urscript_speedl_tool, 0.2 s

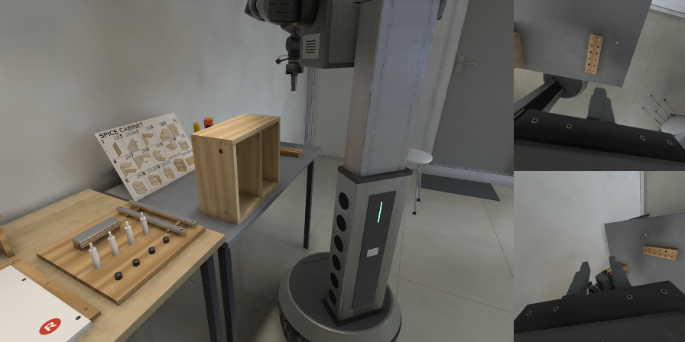R 347 30 1558, -72 57 40, 50 82 -26, 36. L 187 185 1470, 0 100 0, 50 0 86, 0. Base. Camera 1279, -1 40 91, 100 3 0

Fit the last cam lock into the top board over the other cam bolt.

speedl(in_tool([0.000, 0.000, 0.000, 0.00, 0.00, 0.00]), a=5) # right
rq_move(172) # right
speedl(in_tool([0.000, 0.000, 0.000, 0.00, 0.00, 0.00]), a=5) # left
rq_move(254) # left
set_base([0.107, -0.005, -0.51])
